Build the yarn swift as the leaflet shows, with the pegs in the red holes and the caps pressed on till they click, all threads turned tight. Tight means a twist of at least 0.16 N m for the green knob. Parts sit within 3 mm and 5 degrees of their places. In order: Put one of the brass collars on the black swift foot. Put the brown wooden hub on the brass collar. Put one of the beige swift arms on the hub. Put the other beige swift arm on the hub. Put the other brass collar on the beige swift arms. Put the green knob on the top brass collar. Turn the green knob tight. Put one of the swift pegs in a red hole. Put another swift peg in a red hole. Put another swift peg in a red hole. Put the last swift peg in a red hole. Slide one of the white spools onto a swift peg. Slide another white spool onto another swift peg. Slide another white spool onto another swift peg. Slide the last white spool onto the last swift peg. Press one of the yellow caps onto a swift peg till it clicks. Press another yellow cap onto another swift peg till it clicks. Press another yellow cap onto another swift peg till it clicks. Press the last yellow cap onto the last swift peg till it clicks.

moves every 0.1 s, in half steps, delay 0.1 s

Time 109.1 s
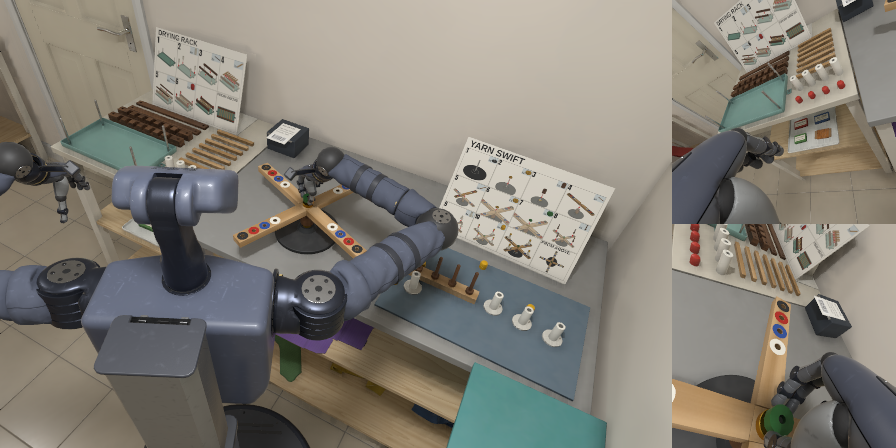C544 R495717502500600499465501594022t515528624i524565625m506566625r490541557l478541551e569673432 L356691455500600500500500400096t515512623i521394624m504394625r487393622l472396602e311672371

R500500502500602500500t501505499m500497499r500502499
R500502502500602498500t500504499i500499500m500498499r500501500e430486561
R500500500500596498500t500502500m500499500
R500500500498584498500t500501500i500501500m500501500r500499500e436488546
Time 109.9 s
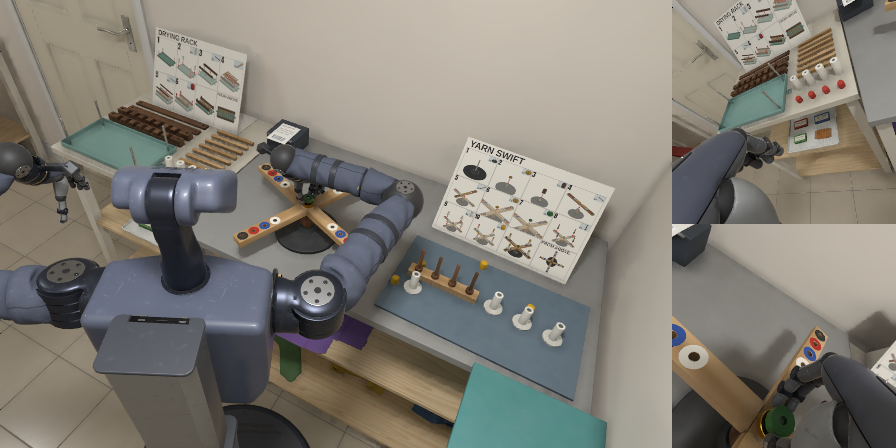C544 R494717502500600500564500577026t515526625i524567625m507568625r490542556l478542551e553668445 L356691455500600500500500400096t515512623i521394624m504394625r487393622l472396602e311672371

R502500498500398500500m500503500r500499506l500499503
R500500500500396500500l501497504
R500500500500400502500l501499505
R500500500500406502500r500500502
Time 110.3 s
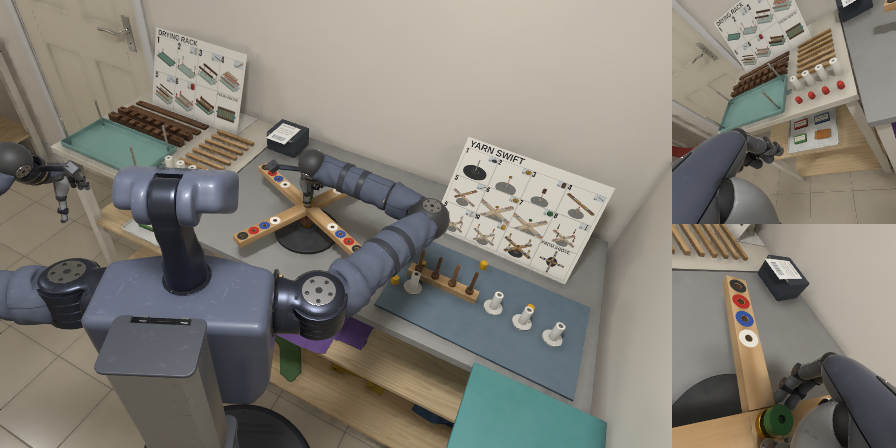C544 R495717502501600499490501600036t516521625i524572625m507573625r490541561l478540554e566671435 L356691455500600500500500400096t515512623i521394624m504394625r487393622l472396602e311672371

R500498500500410502500r500500502l500500503
R502500502500412502500r500500502e504510494
R500500502500414504500t499505500i500496500m500496500r500500503l500500502
R500498502500412502500t499506500i500495500m500495500
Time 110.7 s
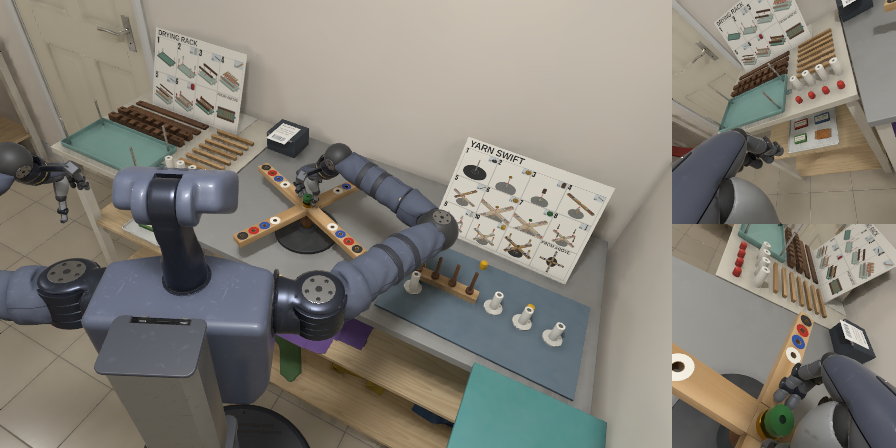C544 R495717502501600499430501571036t516521625i524573625m507573625r490541564l478539558e569674431 L356691455500600500500500400096t515512623i521394624m504394625r487393622l472396602e311672371

R500500500500408502500i500495500m500495500
R500500500500412502500i500499500m500499500
R498500500500422500500t501508498i499497499m500497499r500500499l501500499
R498500500500474500500t501516495i499493498m499493497r500500497l501500497e483498515
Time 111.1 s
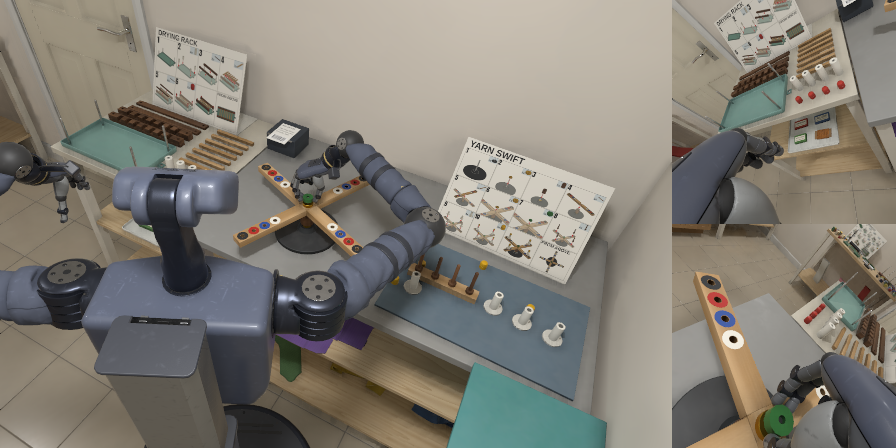C544 R495717502500600500401500513026t515526625i524567625m507568625r490541566l478539559e563679438 L356691455500600500500500400096t515512623i521394624m504394625r487393622l472396602e311673371

R500500500500536500500t502519494i499491498m499491497
R500498500500574498500t501520494r500500497l501500497
R500498500502588500500i499492498r500500497l500500498
R498498500502592500500t502517495l500500498e533474463
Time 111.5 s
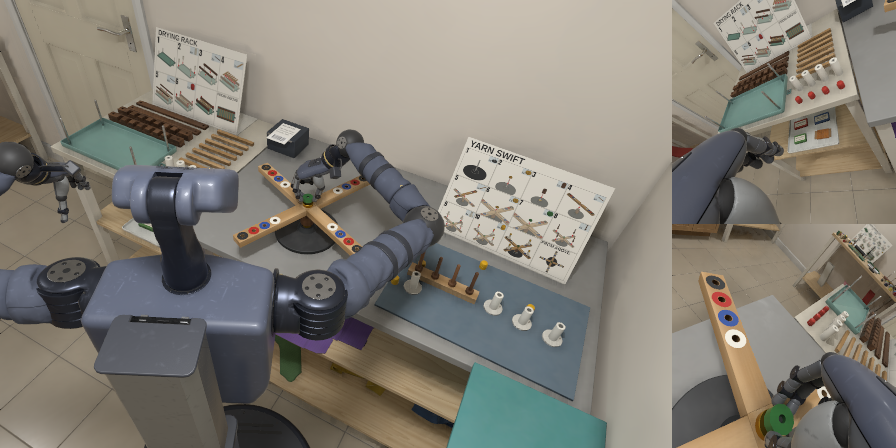C544 R495717502501600499403501525021t515529624i524566625m506565624r490540563l479539556e564678436 L356691455500600500500500400096t515512623i521394624m504394625r487393622l472396602e311672370

R498498500500588500500t502515496i499493498m500494498r500500497l500500498
R498500500500586500500t502512497i499495499m500496499l500501498
R498500500500586500500t502510497i499496499m500497499r500501497l500501498
R500498500500586500500t502508498i499497499m501498499l500501498
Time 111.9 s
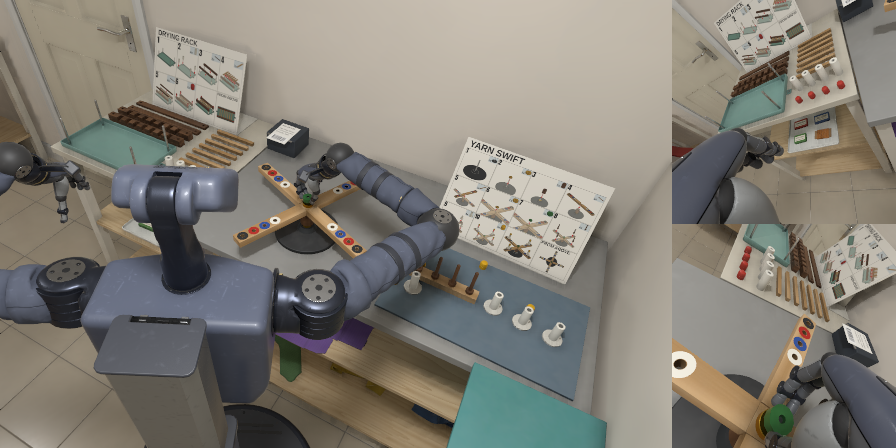C544 R495717502501600499433501574021t514529624i524566625m506565624r490540560l479540554e570673430 L356691455500600500500500400096t515512623i521394624m504394625r487393622l472396602e311671370

R500500502500592500500t502507498r500501498
R498500502500600498500m500498499l500501499
R498500502500604498500t502509498m500497499r499501499
R500500502500602498500
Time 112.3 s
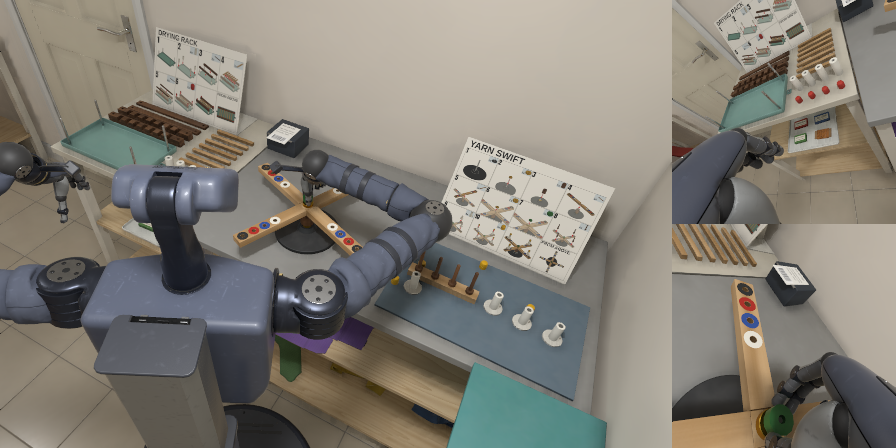C544 R495717502500600500503500600023t514528624i524566625m506566625r490541557l478541552e564671436 L356691455500600500500500400096t515512623i521394624m504394625r487393622l472396602e311671370

R500498500500594498500t501504500i500499500m500499500r500501500e432492553
R500498500498582498500t501500500i500501500m500501500r501499500l500499500e436478544
R500498500498528498500t501498500i500502500m500502500e473472515
R500500500498466498500t501497500i500504500m500503500
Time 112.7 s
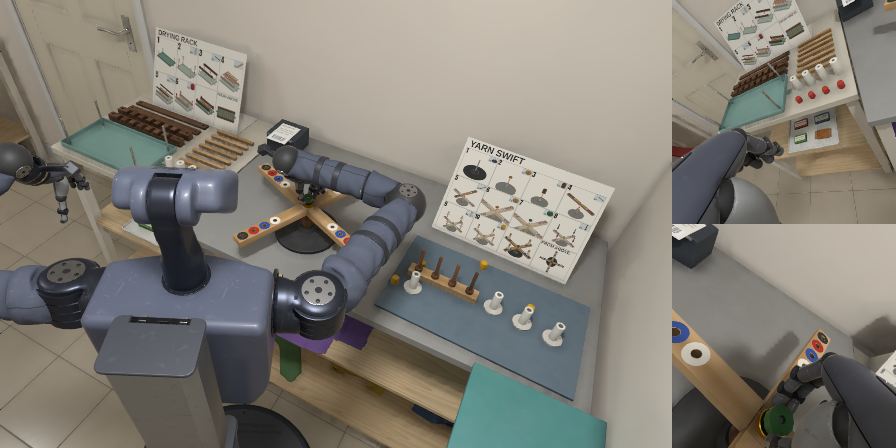C544 R495717502499600500566500575024t513527624i524566625m506566625r490542557l478541551e551669447 L356691455500600500500500400096t515512623i521394624m504394625r487393622l472396602e311672371

R502502498498424500500t501496500i500505500m500504500
R504500498500404500500i500503500
R502500498500398500500t500497500m500503500r500499502l501499502
R500500498500398500500t501498500i500501500r499499506l501499505
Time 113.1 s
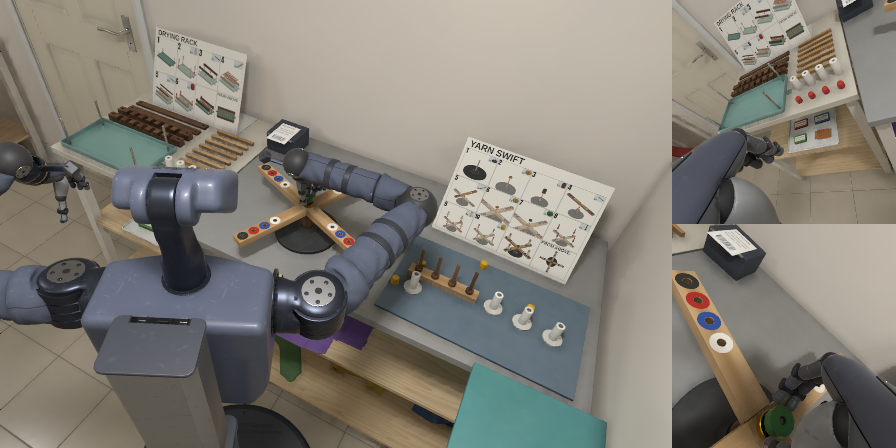C544 R495717502500600500526500597033t514523624i524571625m506571625r491541557l478541551e560668440 L356691455500600500500500400096t515512623i521394624m504394625r487393622l472396602e311672370

R500500500500404500500
R502500500500410502500
R502500500498414502500t500499500r500500502l500500502e515508483
R502500502500414502500r500500502
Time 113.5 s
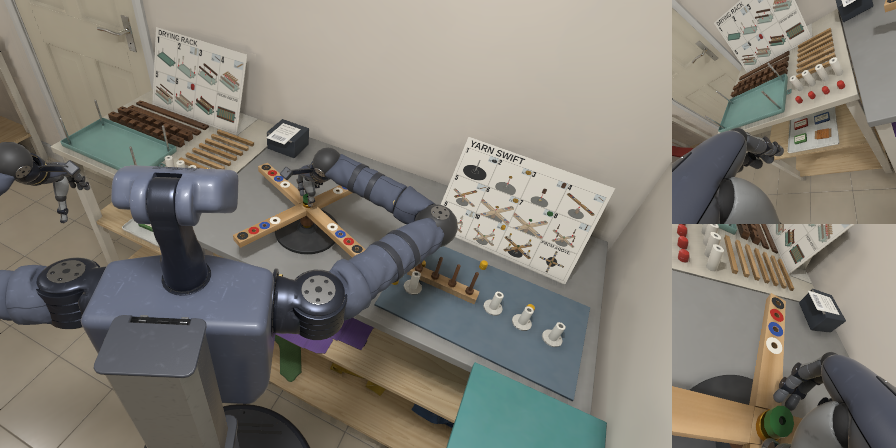C544 R495717502501600500456501590036t515522624i524572625m506572625r490540562l479540556e569672431 L356691455500600500500500400096t515512623i521394624m504394625r487393622l472396602e311672370

R500500502500414502500t500505500i500497500m500497500r500500503l500500503
R500500500498412502500m500496500e477534527 Le498500500
R500500500498408500500t500505500i500497500m500496500
R500502500500412500500t500503500i500497500m500496500
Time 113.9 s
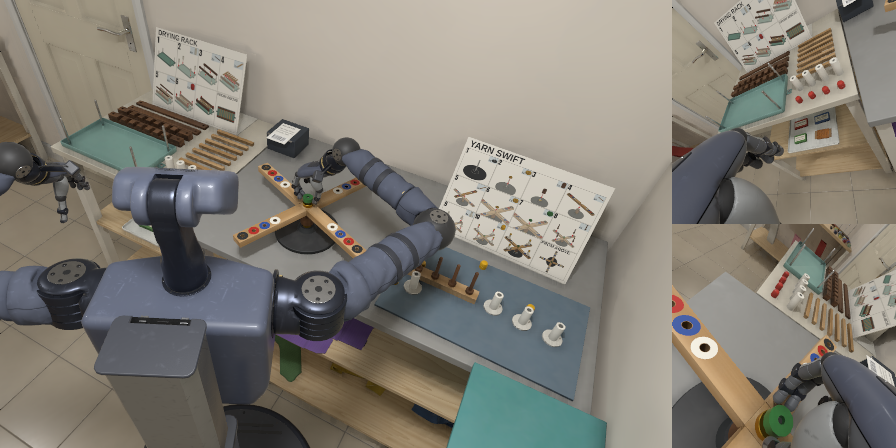C544 R495717502501600500411501545030t515525624i524570625m506570625r490540566l478539559e567676433 L356691455500600500500500400096t515512623i521394624m504394625r487393622l472396602e311673371

R498502500500422502500t500502500i500497500
R498500500500474500500i500501500m500501500
R500500500500536498500t500508498i499499500m500498499r500500499l501500499
R502498498500574498500t501517495i499495499m500495498r500500497l501500497
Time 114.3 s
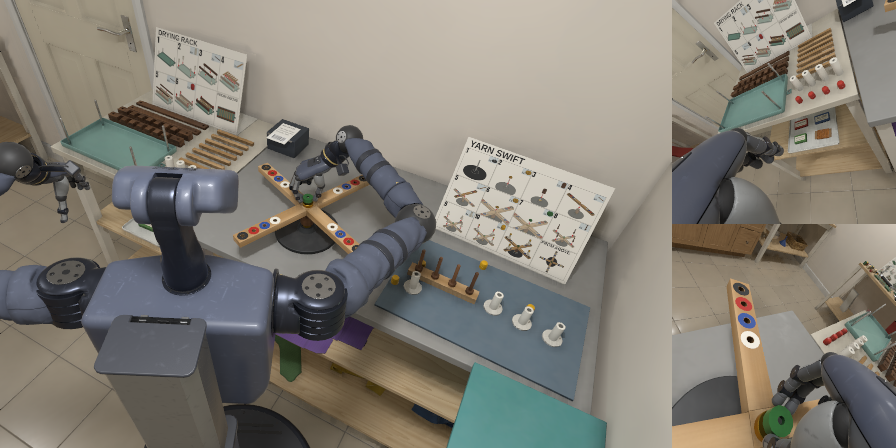C544 R495717502500600500400500499027t515525625i524567625m506567625r490540566l478539559e560680440 L356691455500600500500500400096t515512623i521394624m504394625r487393622l472396602e311673371

R502498498500588500500t502522493i499492498m499492497
R498498498502590500500t503519494r500500497l500500497e535476461
R496498500502588500500t503519494i499491497m500491497r500500497l500500498
R496498500502586500500t503518495i499491498l500500498
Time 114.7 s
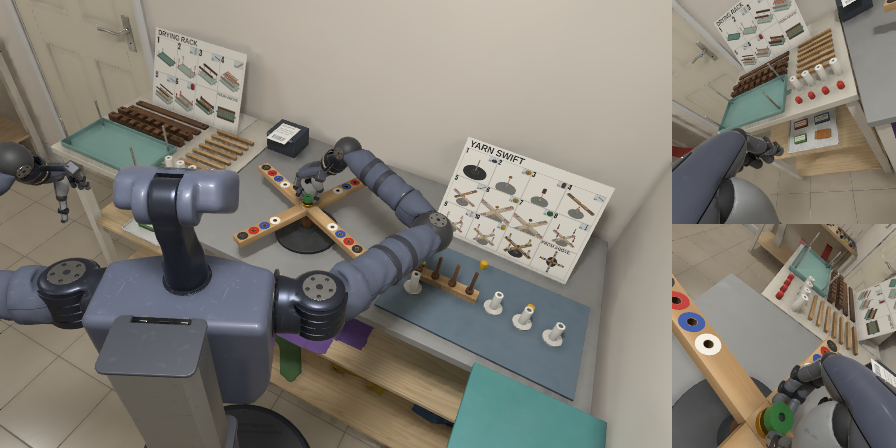C544 R495717502501600499417501556021t514530623i523567625m506566624r490540563l479540556e568677432 L356691455500600500500500400096t515512623i521394624m504394625r487393622l472396602e311673371

R496498500502586500500t504518495i499492498r500500497l501501498e500474500
R496498500502588500500t504517495m499493498l501501498
R496498500500592500500t504515496i499494499m499494498r500501497l500501498e471478531
R496498502500598500500t503512497i499495499m500495499l500500498
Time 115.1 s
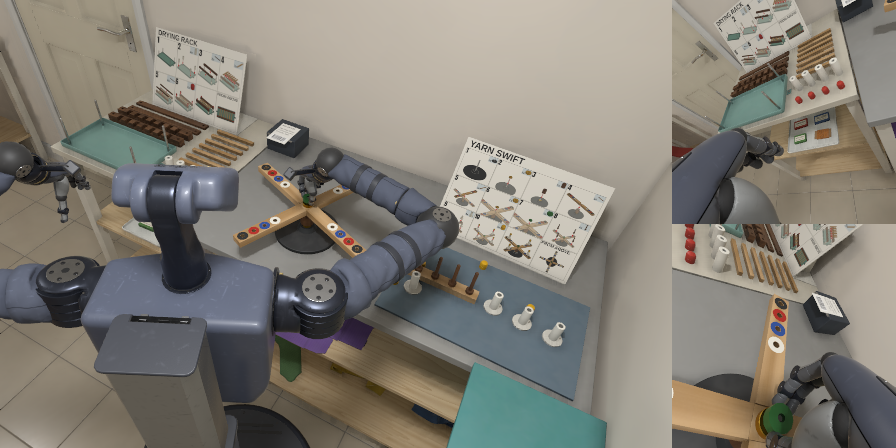C544 R495717502500600499468501595021t513529624i523566625m506565624r490540559l479540554e569672431 L356691455500600500500500400096t515512623i521394624m504394625r487393622l472396602e311671370

R496498502500602498500t503511497i500496499m500496499r500501498l500501498
R498498502500604498500t503509498i500497499m500497499e432484559
R498498502502596498500t501504499i500499499m500499499l500501500
R498498504500582496500t501500500i500501500m500501500r500500501l500499501
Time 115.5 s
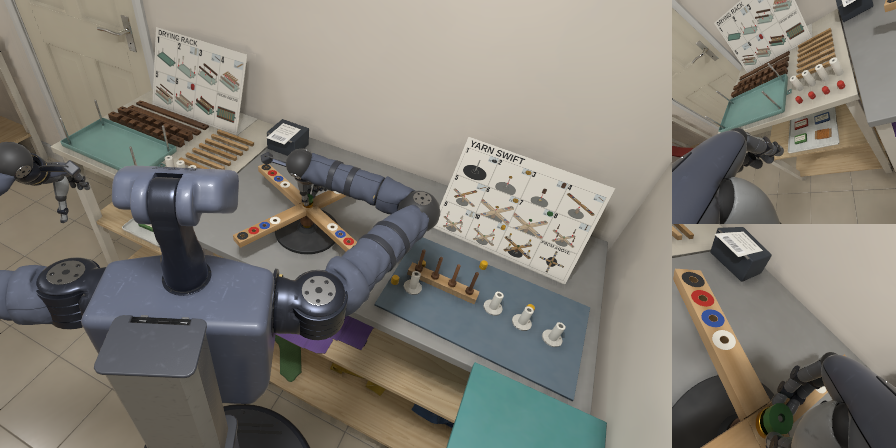C544 R495717502499600499540501591022t514529624i524566625m506565625r490541557l479541551e558669442 L356691455500600500500500400096t515512623i521394624m504394625r487393622l472396602e311673371

R498498502500552498500t500499500i500502500m500502500l500499501
R500498502500522498500t501498500i500503501m500503500
Rt501497500i500504501m500504500
Rt502494500i500504500m500504500r500500502l501499502
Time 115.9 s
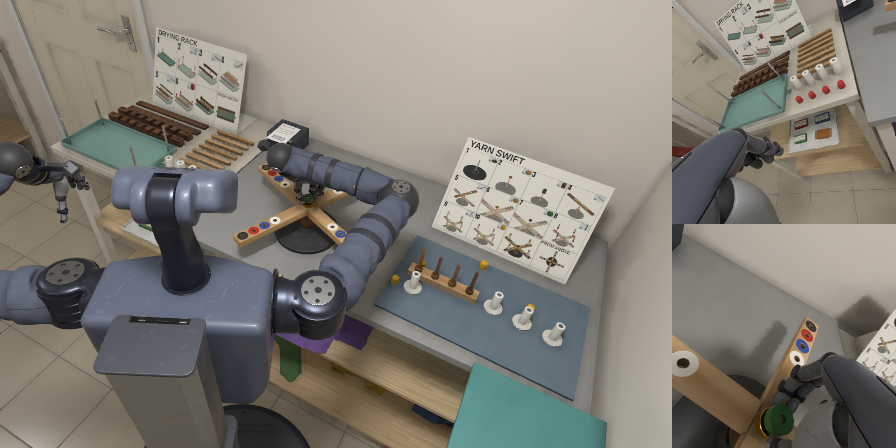C544 R495717502500600500573500568027t513526624i524568625m506568625r490541558l478541552e549669448 L356691455500600500500500400096t515512623i521394624m504394625r487393622l472396602e311673371

Rm500503500r500499504l501498503
R500500500500498500500t501497500l500499505
R500500500500474500500m500501500r500498503
R500500500500444500500r500500502l500500503e545494470
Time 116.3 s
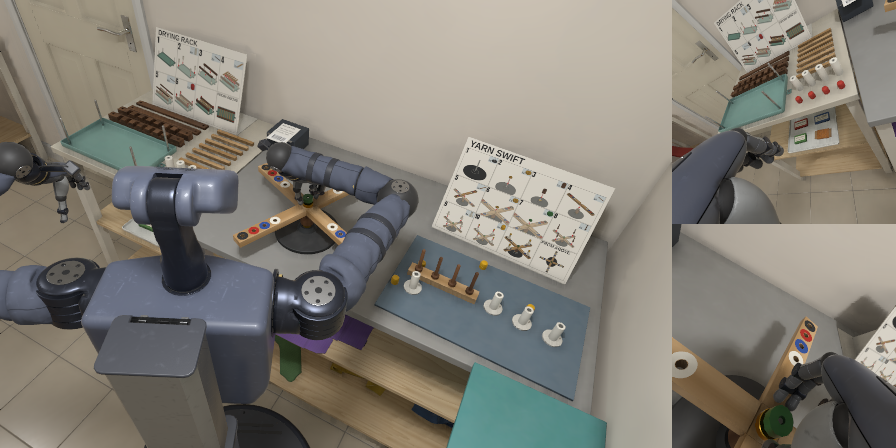C544 R495717502500600500573500568036t515521624i524572625m506572625r490540561l479539556e548669448 L356691455500600500500500400096t515512623i521394624m504394625r487393622l472396602e311673371

R502500498500418500500r500500502
R502500498500404500500r500500502l501500502
R502500498500398502500r500500502
R500498500500398502500l500500501e558512444
